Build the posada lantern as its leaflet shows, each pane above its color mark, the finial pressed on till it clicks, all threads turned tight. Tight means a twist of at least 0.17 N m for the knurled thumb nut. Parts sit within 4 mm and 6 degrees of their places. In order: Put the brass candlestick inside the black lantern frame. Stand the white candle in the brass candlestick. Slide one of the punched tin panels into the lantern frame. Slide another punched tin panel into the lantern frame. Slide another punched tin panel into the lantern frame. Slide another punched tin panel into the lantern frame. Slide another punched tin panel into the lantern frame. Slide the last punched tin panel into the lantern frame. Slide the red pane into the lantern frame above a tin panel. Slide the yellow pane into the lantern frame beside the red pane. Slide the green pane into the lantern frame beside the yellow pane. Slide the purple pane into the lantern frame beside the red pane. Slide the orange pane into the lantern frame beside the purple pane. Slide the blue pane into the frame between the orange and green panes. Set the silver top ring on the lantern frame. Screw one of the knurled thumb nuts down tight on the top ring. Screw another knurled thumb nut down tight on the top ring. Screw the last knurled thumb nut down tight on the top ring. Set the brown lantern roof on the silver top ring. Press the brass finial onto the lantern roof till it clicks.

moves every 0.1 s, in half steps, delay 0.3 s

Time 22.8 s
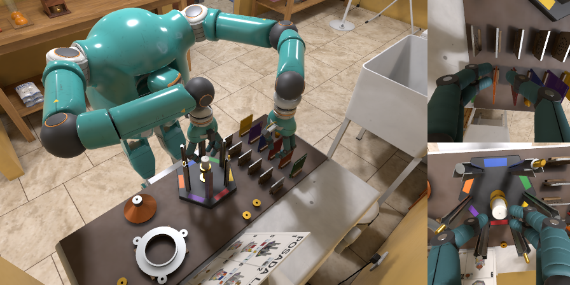C548 R497655379503600503578496563031t500475646i512523646m488524647e427603349 L555666384503600496436505576019t500519646i512482646m488483646e560611461

R446514395e431504483 L504518474
R446526395e432512485
R447536397498500501500
R449544398
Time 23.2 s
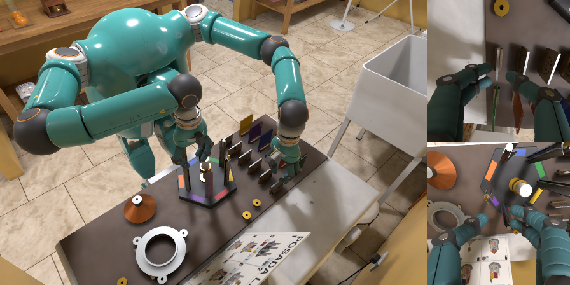C548 R488650361502600503577496564031t500476646i512524646m488524647e414601346 L557674373504600495436506576019t500519646i512482646m488483646e553615450

R450550400496500502500
R452556403
R456564412
R462568425498500501500
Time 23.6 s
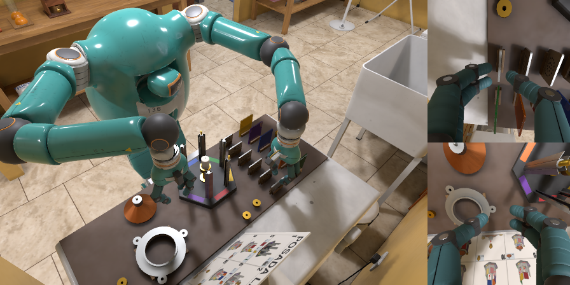C548 R476659338501600502577498564031t500476646i512524646m488524647e402606343 L557674373504600494436507576019t500519646i512482646m488483646e554615451

R475560450e491520500
R487546471498500501500e498512501
R495526489
hold
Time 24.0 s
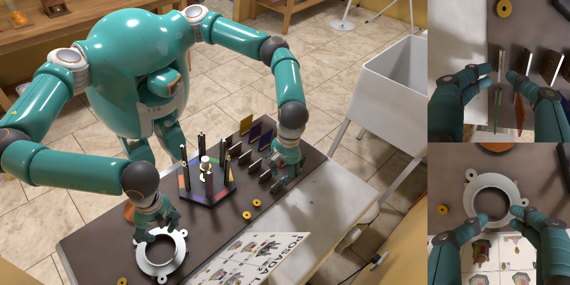C548 R468673322500600502577499564031t500476646i512524646m488524647e397611343 L557674373504600494436507576019t500519646i512482646m488483646e554615451

hold
hold
L502516499
L502532499500502500500
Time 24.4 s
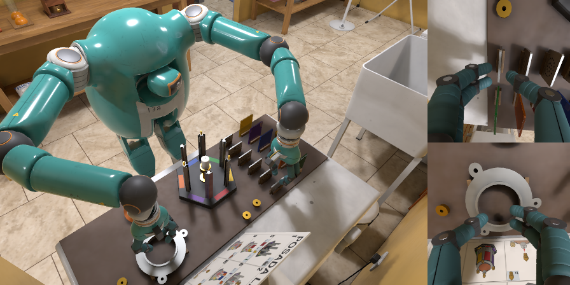C548 R468676321500600501577499564031t500476646i512524646m488524647e397612343 L557674373504600494436507576019t500519646i512482646m488483646e553615451

L502538499
L501530497
L499518498
hold
